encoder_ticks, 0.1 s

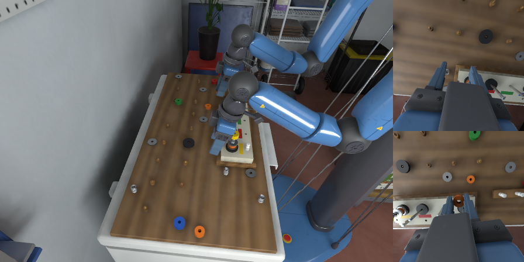R joints -16 9 110 -2 -105 8, 509 -101 141, 24 3 -97, 12 -99 0, 27. L joints -6 8 109 -1 -103 3, 517 175 125, 23 -1 -97, -4 -100 0, 55. Torso joints 775. Base. Camera 541 684 654, 5 -72 -69, -100 -10 2
1866,2153,3297,2023,854,2140,27,1984,2136,3283,2041,879,2085,55,775,0,0,2048

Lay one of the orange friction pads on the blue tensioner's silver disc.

1863,2094,3385,2021,819,2142,21,2013,2133,3244,2047,924,2052,55,775,0,0,2048
